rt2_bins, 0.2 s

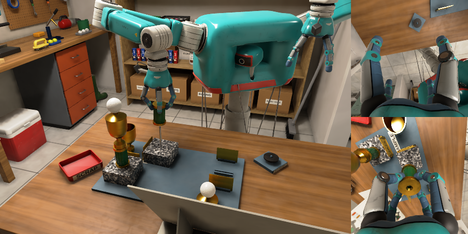R 310 -464 213, -1 -2 -100, 17 99 -2, 30, tips 0 -22 122, 21 0 122, 0 22 122, -23 0 122. L 418 -19 348, 0 0 -100, 0 -100 0, 126, tips 0 73 123, 73 0 123, 0 -73 123, -73 0 123. Camera 1047 -614 586, -84 23 -48, 28 96 -2

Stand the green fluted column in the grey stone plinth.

0 127 129 126 128 128 128 224 128 128 128 128 128 128 128 128 128 128 128 128 128 128 128 128 128 128 0 128 128 128 128 128 128 128 128 128 128 128 128
